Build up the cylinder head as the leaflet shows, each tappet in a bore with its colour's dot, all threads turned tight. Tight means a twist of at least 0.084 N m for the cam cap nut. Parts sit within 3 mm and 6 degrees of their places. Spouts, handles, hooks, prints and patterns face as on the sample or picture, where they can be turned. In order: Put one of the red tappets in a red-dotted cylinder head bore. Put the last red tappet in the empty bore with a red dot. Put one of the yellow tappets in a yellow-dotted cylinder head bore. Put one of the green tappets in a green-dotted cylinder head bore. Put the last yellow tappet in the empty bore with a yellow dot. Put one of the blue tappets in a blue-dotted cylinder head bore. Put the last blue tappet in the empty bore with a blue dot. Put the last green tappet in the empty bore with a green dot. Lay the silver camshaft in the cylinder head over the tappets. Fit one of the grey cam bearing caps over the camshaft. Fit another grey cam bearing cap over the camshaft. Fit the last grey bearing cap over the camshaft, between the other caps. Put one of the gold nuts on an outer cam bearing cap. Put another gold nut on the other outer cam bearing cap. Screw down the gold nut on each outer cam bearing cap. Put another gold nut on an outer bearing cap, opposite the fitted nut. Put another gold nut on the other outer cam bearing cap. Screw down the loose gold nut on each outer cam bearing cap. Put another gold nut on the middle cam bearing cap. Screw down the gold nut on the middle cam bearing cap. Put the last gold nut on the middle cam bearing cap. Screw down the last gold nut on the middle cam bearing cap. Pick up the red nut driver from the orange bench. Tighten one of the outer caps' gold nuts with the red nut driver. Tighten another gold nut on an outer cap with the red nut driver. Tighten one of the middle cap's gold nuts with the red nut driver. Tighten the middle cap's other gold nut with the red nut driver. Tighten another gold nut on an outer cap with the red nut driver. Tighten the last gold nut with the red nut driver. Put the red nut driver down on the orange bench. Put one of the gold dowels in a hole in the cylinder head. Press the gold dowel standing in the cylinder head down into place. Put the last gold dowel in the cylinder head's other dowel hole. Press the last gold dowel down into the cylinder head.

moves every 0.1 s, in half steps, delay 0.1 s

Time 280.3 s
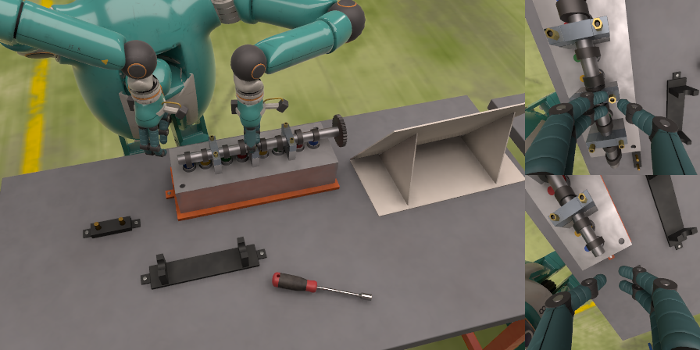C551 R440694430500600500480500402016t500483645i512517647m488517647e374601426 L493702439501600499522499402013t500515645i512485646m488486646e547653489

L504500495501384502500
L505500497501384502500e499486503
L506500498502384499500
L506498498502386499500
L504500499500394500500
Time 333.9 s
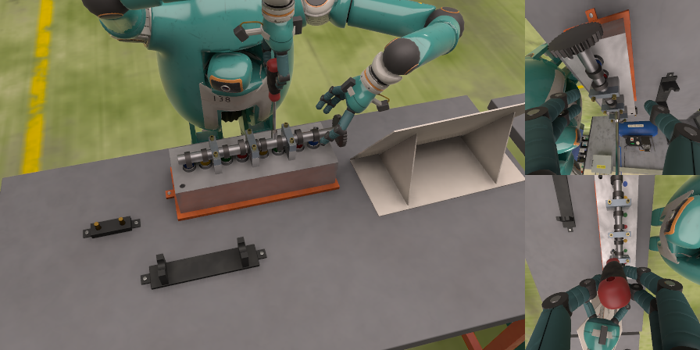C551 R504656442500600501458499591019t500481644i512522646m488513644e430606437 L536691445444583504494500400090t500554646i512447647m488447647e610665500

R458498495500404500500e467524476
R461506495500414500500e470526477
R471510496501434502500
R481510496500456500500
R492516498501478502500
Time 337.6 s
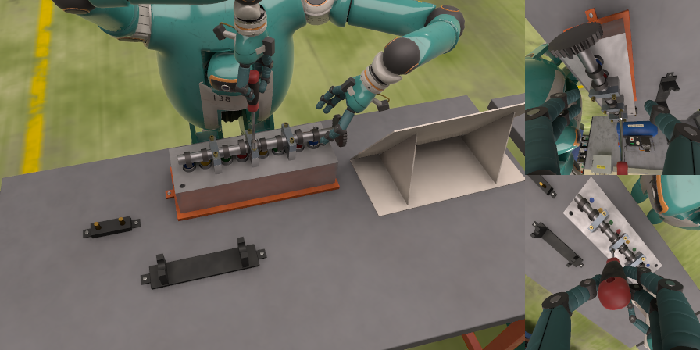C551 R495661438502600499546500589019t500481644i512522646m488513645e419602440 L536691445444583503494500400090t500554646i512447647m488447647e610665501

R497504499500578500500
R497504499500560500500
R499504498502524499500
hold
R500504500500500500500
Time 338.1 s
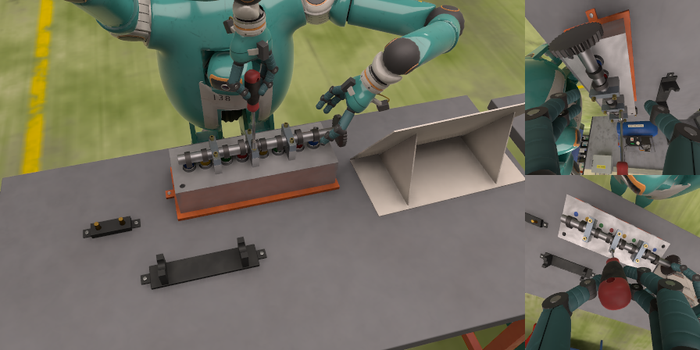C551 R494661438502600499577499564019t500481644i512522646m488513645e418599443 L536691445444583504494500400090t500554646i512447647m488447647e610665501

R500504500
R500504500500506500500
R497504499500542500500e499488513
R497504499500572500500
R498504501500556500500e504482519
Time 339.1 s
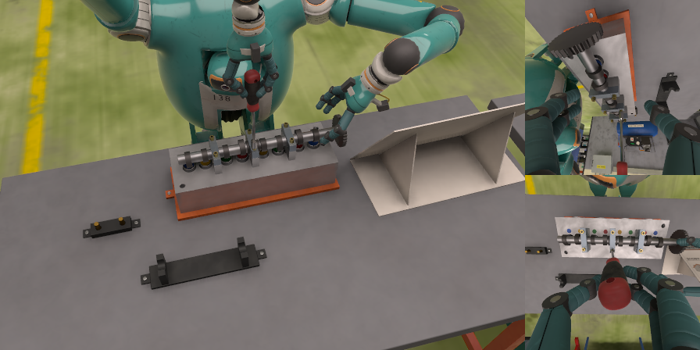C551 R494661438501600498597500524019t500481644i512522646m488513645e419595446 L536691445444583504494500400090t500554646i512447647m488447647e610665501

R498504501500534500500
hold
hold
hold
R499504498500492500500
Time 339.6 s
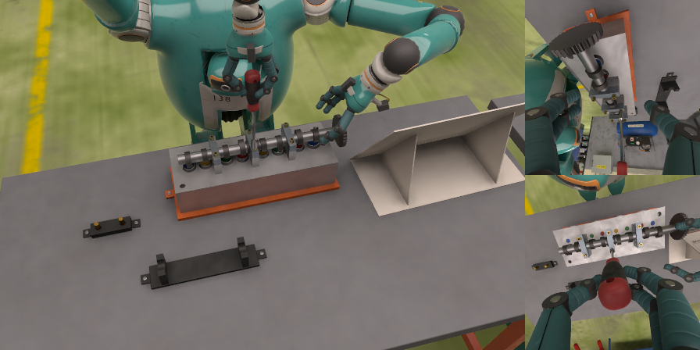C551 R493661438501600498599500510019t500481644i512522646m488513645e419595447 L536691445444583504494500400090t500554646i512447647m488447647e610665501

R500502500500486500500
R500498500501488502500
R500492500
R500488500
R501484502499496498500
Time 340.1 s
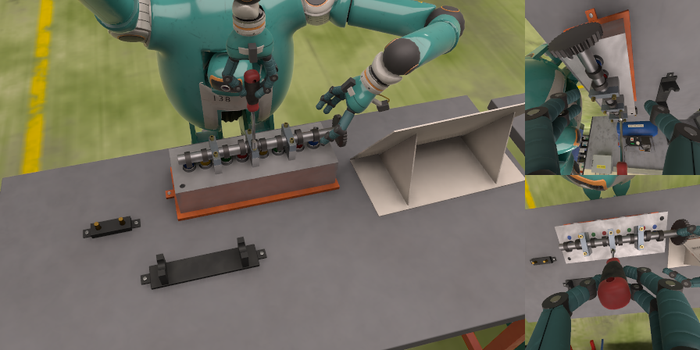C551 R493660438500600498598500518019t500481644i512522646m488513645e419596446 L536691445444583504494500400090t500554646i512447647m488447647e610665501

R501484504500480500500
R498486508501462502500
R499488513501438502500
R497492517501418502500e496518481
R496496519501404502500e498520479
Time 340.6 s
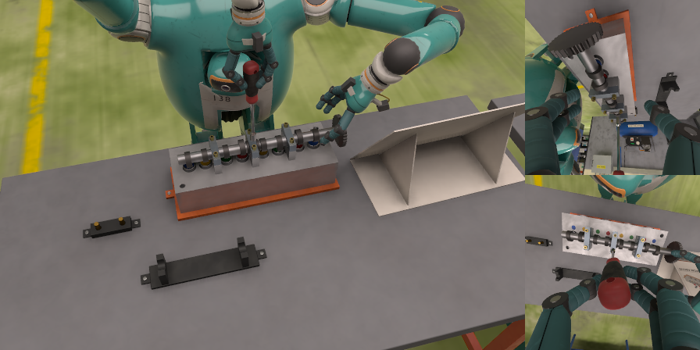C551 R493656441500600499581501558019t500481644i512522646m488513645e418598443 L536691445444583504494500400090t500554646i512447647m488447647e610665501

R497498521501396502500e500522478
R497500521501394502500e501524477
R497498524503394501500e504524478
R496498522503394501500e504524478
R497498521503394501500e507524478
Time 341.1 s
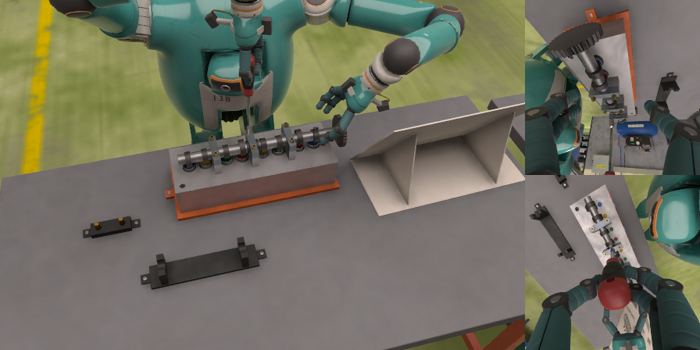C551 R492656447500600501496499600019t500481644i512522646m488513645e418604437 L536691445444583504494500400090t500554646i512447647m488447647e610665501

R499498523503394501500e511528478 Le500502500
R497498521500394500500e510528479
R497498521502400499500e510524483
R496508519503410501500e511528480
R497512514502430499500e509528482
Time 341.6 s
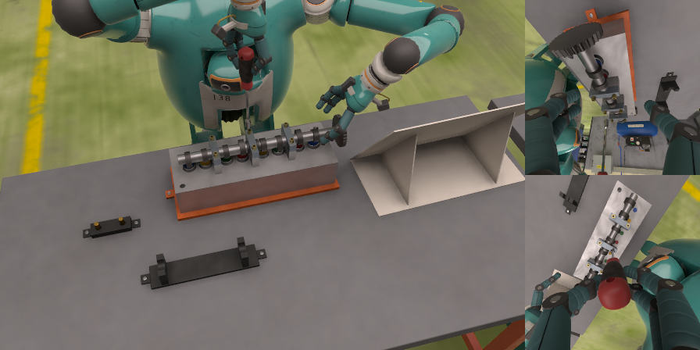C551 R492656453499600502417498556019t500481644i512522646m488513645e421612432 L536691445444583504494500400090t500554646i512447647m488447647e610665501

R498514508502452499500e507518488
R501512504500476500500e505510494
R499514503500492500500e504508495
hold
hold
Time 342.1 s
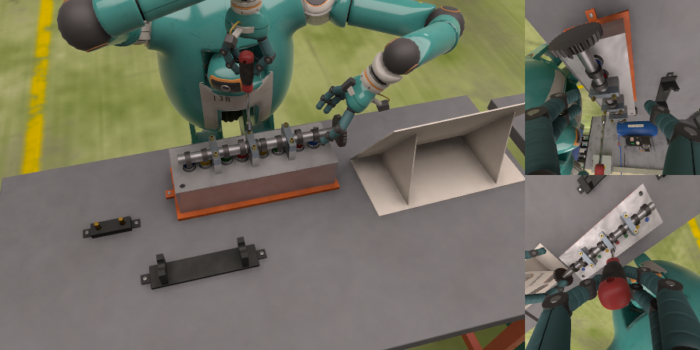C551 R491659454500600502406499535019t500481644i512522646m488513645e422615430 L536691445444583504494500400090t500554646i512447647m488447647e610665500

R500500500
hold
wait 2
R501500497
hold
R501500497
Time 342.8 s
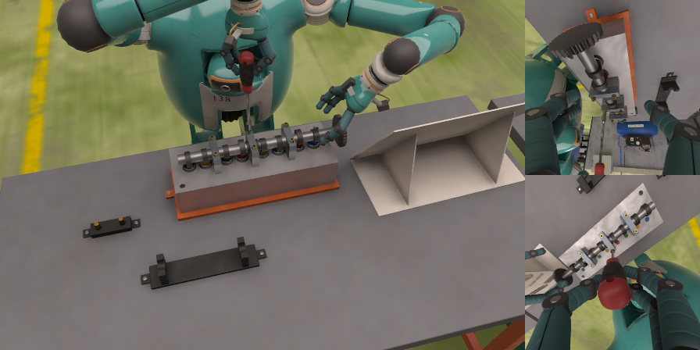C551 R492659454500600502407499536019t500481644i512522646m488513645e422615430 L536691445444583504494500400090t500554646i512447647m488447647e610665500

hold
R500506500
R500508500500506500500
R502506499500536500500
R502504499500570500500e490478514
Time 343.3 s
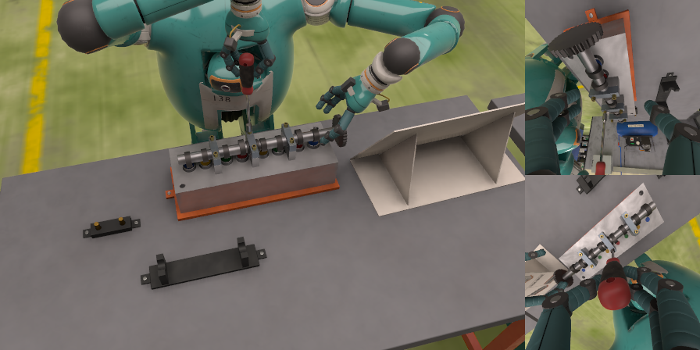C551 R492660454500600502408499540019t500481644i512522646m488513644e421615430 L536691445444583504494500400090t500554646i512447647m488447647e610665500

R501504497500586500500
R501504494500590500500e486472519
R501504494500590500500
R501504497500584500500
R499504498500552500500
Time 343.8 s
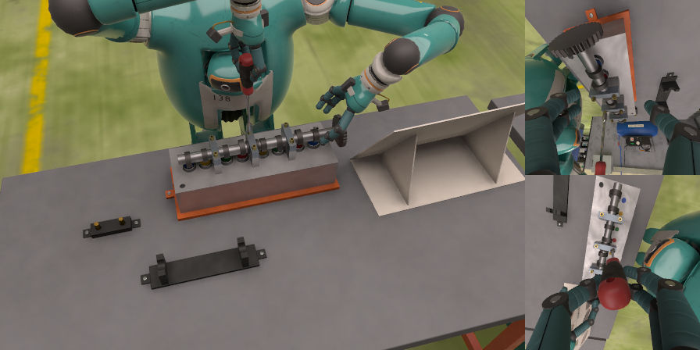C551 R492660453501600502464499593019t500481644i512522646m488513645e419608435 L536691445444583504494500400090t500554646i512447647m488447647e610665501

R499500498499520498500
Re496490508
R500498500500500500500
hold
R500498500500506500500
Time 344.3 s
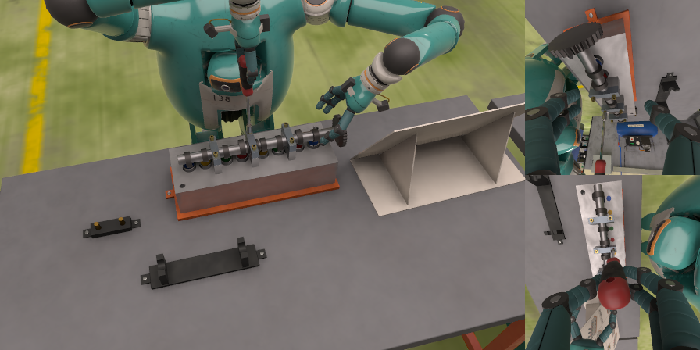C551 R492661452502600501480499598019t500481644i512522646m488513645e418607436 L536691445444583504494500400090t500554646i512447647m488447647e610665501

R499502498500544500500
R499504498500578500500
R499504498500560500500e494480516
R499504498500524500500
hold
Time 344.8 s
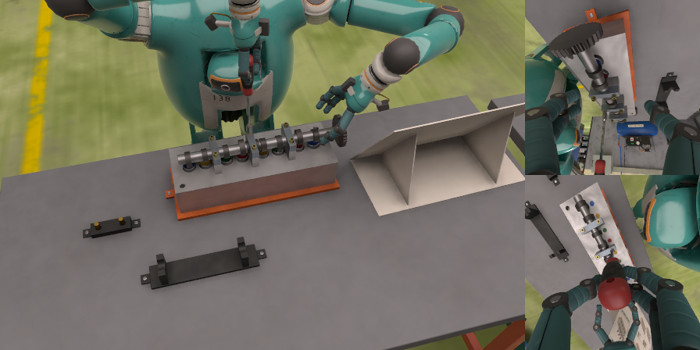C551 R492661452502600500519500598019t500481644i512522646m488513645e417603439 L536691445444583503494500400090t500554646i512447647m488447647e610665501

hold
R499504498500538500500
R498504497500570500500
R497504499500554500500e498484516
hold
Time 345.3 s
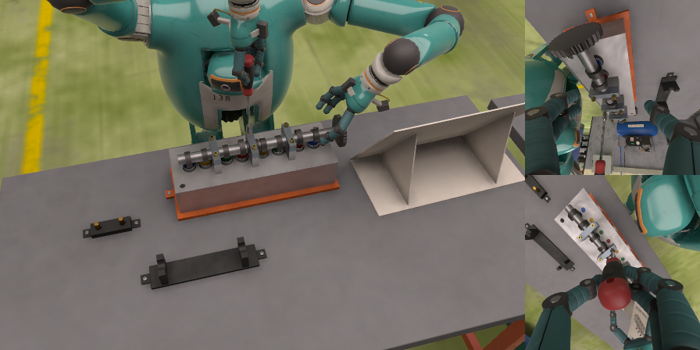C551 R491661452502600499548500587019t500481644i512522646m488513645e416601441 L536691445444583504494500400090t500554646i512447647m488447647e610665501

hold
hold
R500504500500492500500
R500502500500484500500
R500498500
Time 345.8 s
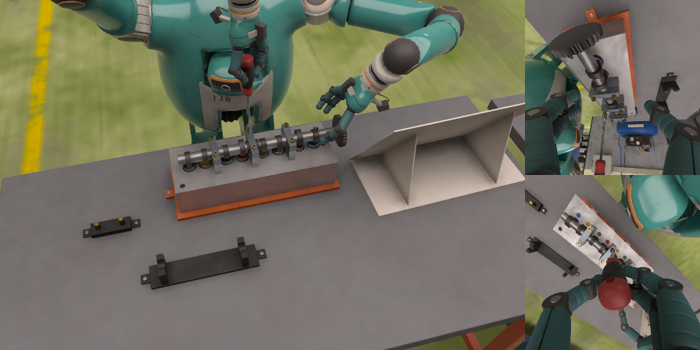C551 R491661452502600499548500588019t500481644i512522646m488513645e416601441 L536691445444583504494500400090t500554646i512447647m488447647e610665501

R500492500
R500488500500498500500
R498486501500494500500
R493484500500482500500
R484484498501466502500e487502499
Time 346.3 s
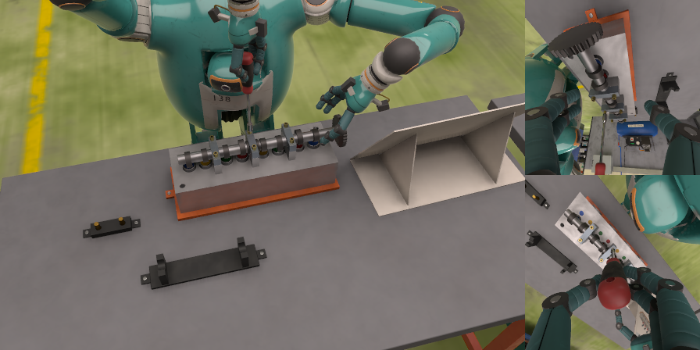C551 R491659452502600499542500591019t500481644i512522646m488513645e415601441 L536691445444583503494500400090t500554646i512447647m488447647e610665501

R472486495501442502500
R462490494501422502500
R457494493500408500500e465530478
R454498493500400500500e464530479
R452498494500398500500e465536478
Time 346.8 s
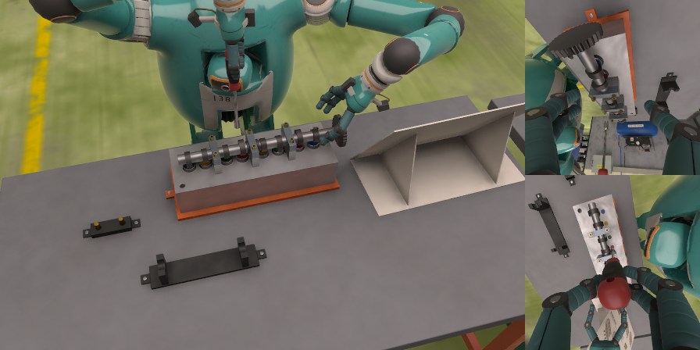C551 R482656451501600501478499597019t500481644i512522646m488513645e407607436 L536691445444583503494500400090t500554646i512447647m488447647e610665500

R452500494501398502500e468540478 Le501504497
R457498493501404502500e472534483
R461500495500412500500e475530488
R471510496503434501500e477530487
R481516496501456502500
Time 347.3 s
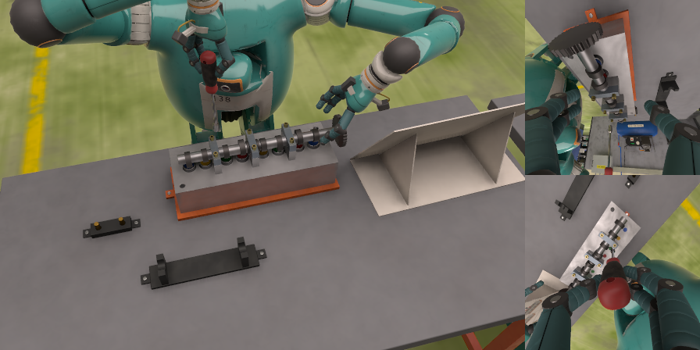C551 R470656449500600502411499545019t500481644i512522646m488513645e399617432 L536691445444583503494500400090t500554646i512447647m488447647e610665501

R491516497500476500500
R497512499
hold
R501502502
hold
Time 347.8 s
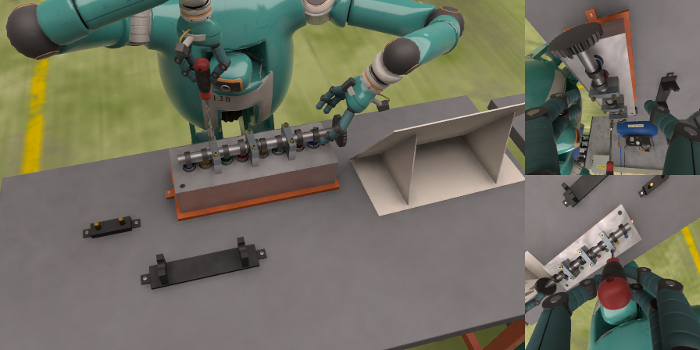C551 R468659449500600502405499532019t500481644i512522646m488513645e398619431 L536691445444583504494500400090t500554646i512447647m488447647e610665500

hold
R500500500
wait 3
R501500497
hold
R502502499498500501500
R500506500
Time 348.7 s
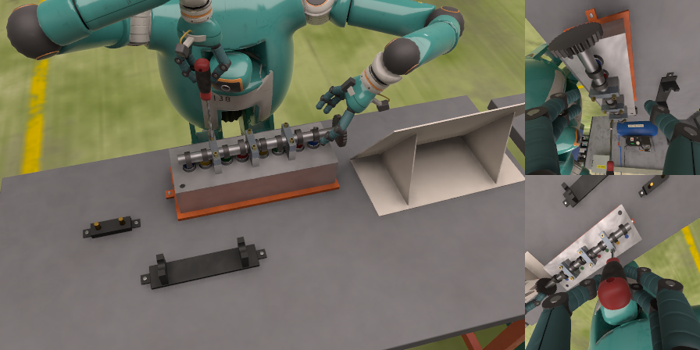C551 R469659448500600502405499532019t500481644i512522646m488513645e398619430 L536691445444583504494500400090t500554646i512447647m488447647e610665500

R500508500500506500500
R501506497500536500500
R502504496500566500500e487482513
R502504496500582500500
R502504496500586500500
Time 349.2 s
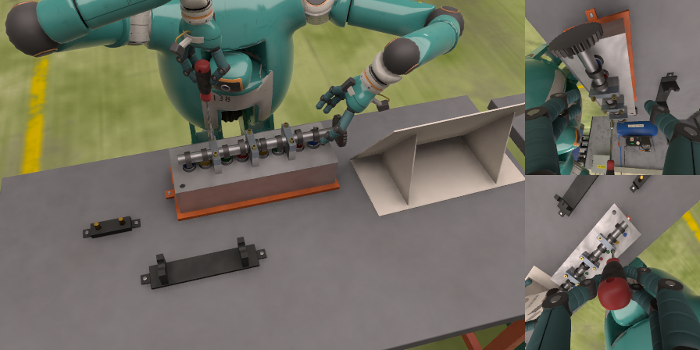C551 R469660448500600502420499560019t500481644i512522646m488512644e397616433 L536691445444583504494500400090t500554646i512447647m488447647e610665500

R499504496500586500500e488478518
R499504496500582500500
R499504498500552500500
hold
R499504498500504500500
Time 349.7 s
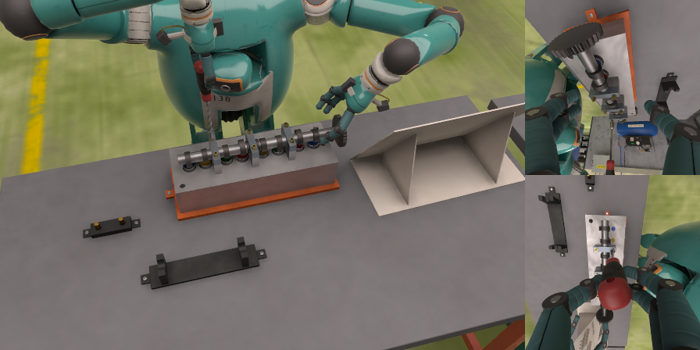C551 R469660447501600501471499596019t500481644i512522646m488512644e395613436 L536691445444583504494500400090t500554646i512447647m488447647e610665500

hold
hold
R499504498500534500500
R498504497500568500500e493484514
R498504497500582500500
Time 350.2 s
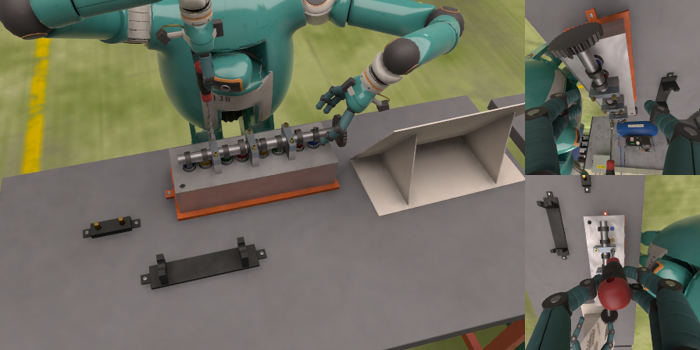C551 R469660447502600501488499599019t500481644i512522646m488512644e394611437 L536691445444583504494500400090t500554646i512447647m488447647e610665500

R498504497500578500500
R499504498500548500500e495490511
R500502500500518500500
R500498500
hold
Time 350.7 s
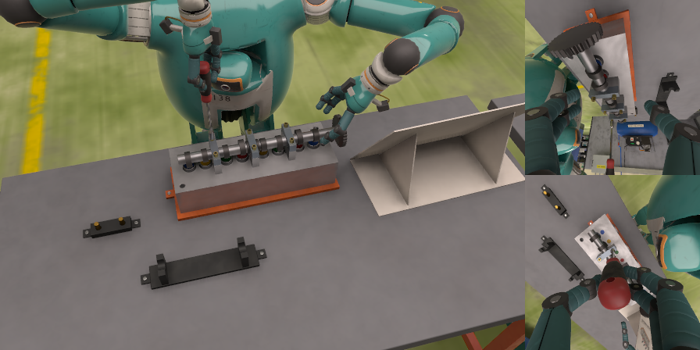C551 R469661446502600500532500595019t500481644i512522646m488512644e394608440 L536691445444583504494500400090t500554646i512447647m488447647e610665501

R500500500502506499500
R499502498502544499500
R496504498500578500500e494484516
R497504499500560500500
R500504500500524500500
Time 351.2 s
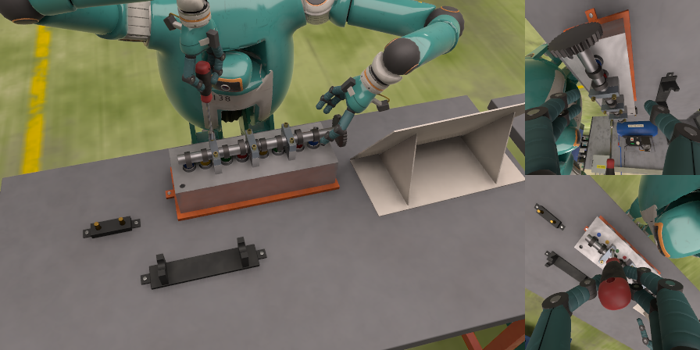C551 R468661446502600499564499577019t500481644i512522646m488513644e393606442 L536691445444583503494500400090t500554646i512447647m488447647e610665501

hold
hold
R497504499501540502500e498488511
R494502499501574502500
R497502499500556500500
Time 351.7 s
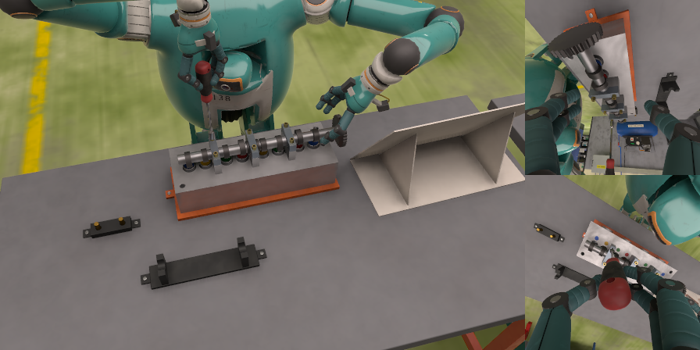C551 R468661446501600499581500559019t500481644i512522646m488513644e392604444 L536691445444583504494500400090t500554646i512447647m488447647e610665501

hold
hold
hold
R498502501500546500500e495488513
R496502501502584499500
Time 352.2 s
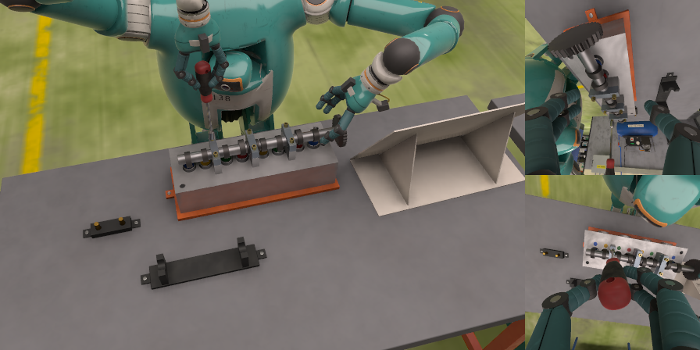C551 R468661446501600499591500542019t500481644i512522646m488513644e392603445 L536691445444583504494500400090t500554646i512447647m488447647e610665500

R496502501500564500500
R498502501500524500500
hold
hold
R500502500500492500500
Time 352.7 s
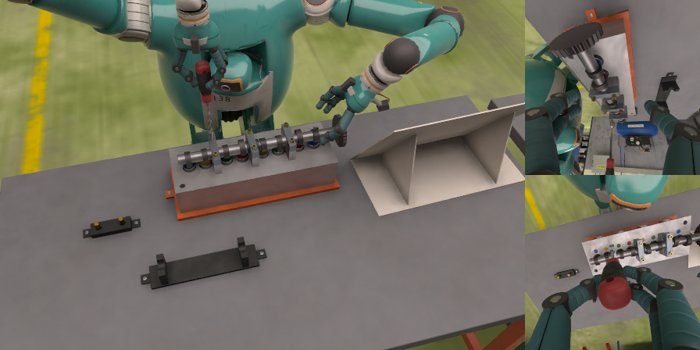C551 R467661446500600499600500506019t500481644i512522646m488513644e392601447 L536691445444583504494500400090t500554646i512447647m488447647e610665500

R502502499500486500500
R502498499500488500500
R500492500
R500488500
R500484500500496500500
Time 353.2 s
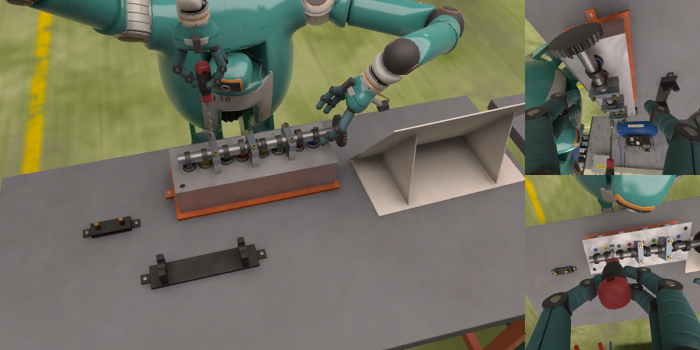C551 R467661446500600499599500514019t500481644i512522646m488513644e392602446 L536691445444583504494500400090t500554646i512447647m488447647e610665500

R502482499500482500500e499494506
R504484495500466500500
R503488491500442500500
R504492485501420502500
R506496484501406502500e510520476
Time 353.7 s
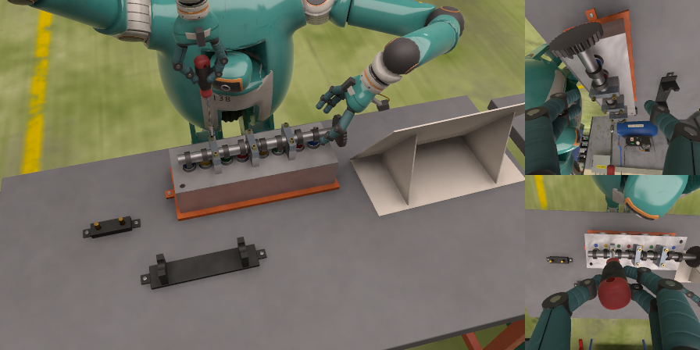C551 R468657445501600499589500546019t500481644i512522646m488512644e393604444 L536691445444583504494500400090t500554646i512447647m488447647e610665500

R507498486500400500500e507520478
R507498486500396500500e508524476
R507498486500396500500e512526472
R506500484500398500500e514526474
R507496486500398500500e513524477
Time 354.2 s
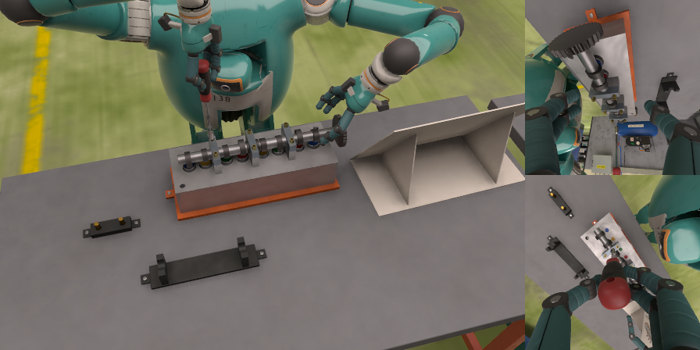C551 R470656440501600500515500599019t500481644i512522646m488512644e396610438 L536691445444583504494500400090t500554646i512447647m488447647e610665501

R506500484501396502500e515530473 Le501498502
R507498486500396500500e513528477
R507498486499402498500e514524481
R505508487502412499500e513528479
R505510489502434499500e509522484
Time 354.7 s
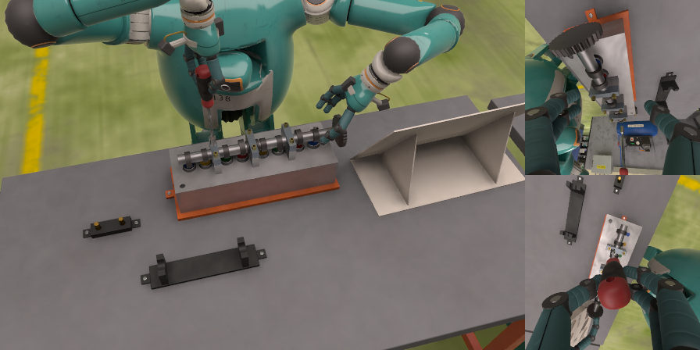C551 R471656436500600501430499571019t500481644i512522646m488512644e399618431 L536691445444583504494500400090t500554646i512447647m488447647e610665501

R503512493500456500500
R501516497500476500500
R500512500
R500508500
R500504500500500500500
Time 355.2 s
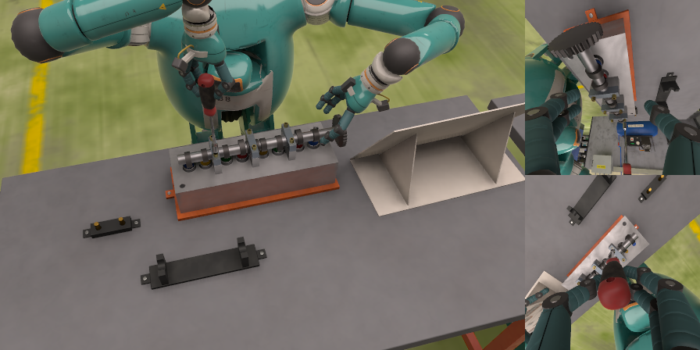C551 R472659435500600502412499548019t500481644i512522646m488512644e400621429 L536691445444583504494500400090t500554646i512447647m488447647e610664501

R500500500
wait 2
R502498499
hold
R502500499
R500502500
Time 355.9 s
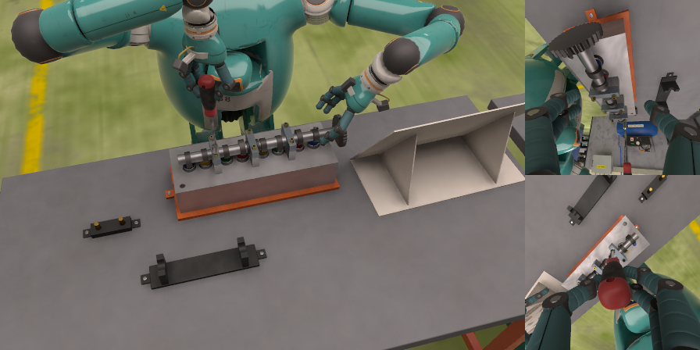C551 R472659435500600502412499548019t500481644i512522646m488512644e400621429 L536691445444583504494500400090t500554646i512447647m488447647e610665501

R500506500
R500510500500506500500
R501506497500536500500
R501504497500566500500e493482512
R501504494500582500500
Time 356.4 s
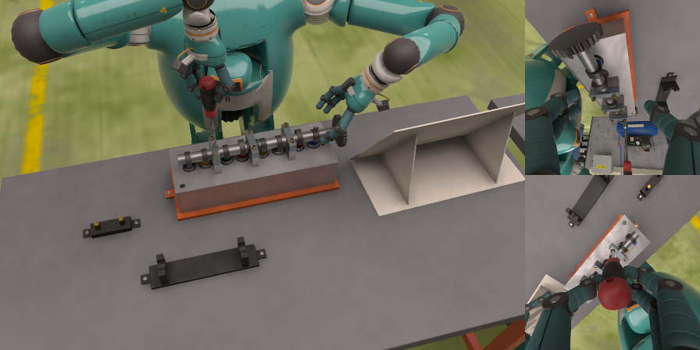C551 R472660435501600502422500562019t500481644i512522646m488512644e399619430 L536691445444583504494500400090t500554646i512447647m488447647e610665501

R499504496500586500500
R499504496500586500500e493480514
R499504496500580500500
R499504498500552500500
R499504498
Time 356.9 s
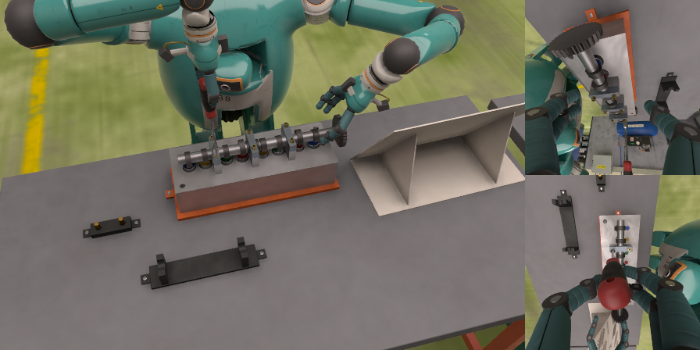C551 R473660434502600501484500599019t500481644i512522646m488512644e398615433 L536691445444583504494500400090t500554646i512447647m488447647e610664501

hold
hold
R499504498500536500500
R499504498500570500500e495482513
R496504498500582500500
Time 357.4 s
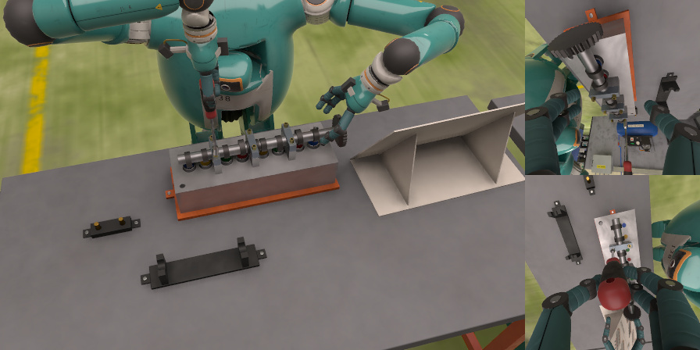C551 R472660433502600500505500600019t500481644i512522646m488512644e397613435 L536691445444583504494500400090t500554646i512447647m488447647e610665501

R496504498500578500500
R499504498500550500500
hold
hold
hold
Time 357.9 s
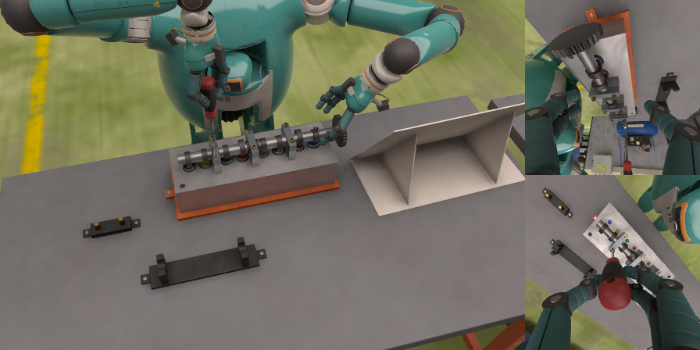C551 R472660433502600499548500588019t500481644i512522646m488512644e397611436 L536691445444583504494500400090t500554646i512447647m488447647e610665501

R497502499500534500500e498488508
R496502498500568500500
R494502499500582500500
R497500499500578500500e498482516
R497500499500548500500
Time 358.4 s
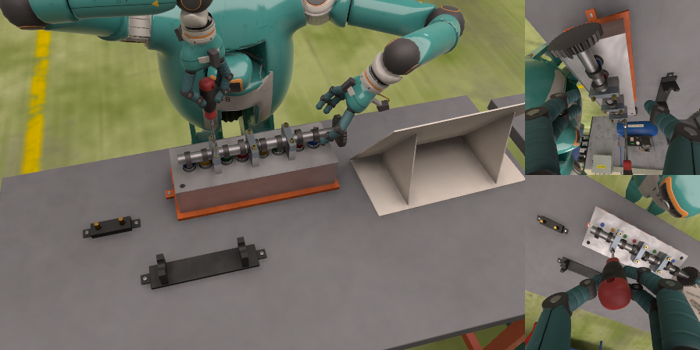C551 R471661432501600499583500556019t500481644i512522646m488512644e396608439 L536691445444583504494500400090t500554646i512447647m488447647e610665501

R500500500
R500498500500502500500
hold
R500500500500508500500
R498502501500546500500
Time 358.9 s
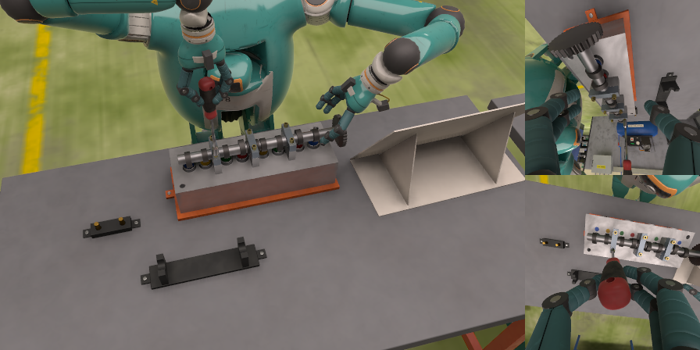C551 R471661432501600498590500543019t500481644i512522646m488513645e396607440 L536691445444583504494500400090t500554646i512447647m488447647e610665501

R497504499500580500500e500480517
R497504499500560500500
R498504501500524500500
R500504500
hold
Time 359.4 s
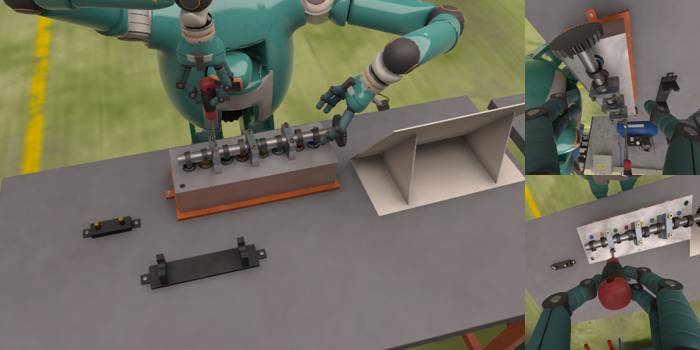C551 R471661433500600498600500504019t500481644i512522646m488513644e396604442 L536691445444583504494500400090t500554646i512447647m488447647e610665501

R500504500500502500500
R498504501500522500500
R498504501500540500500
R497504499500530500500
hold
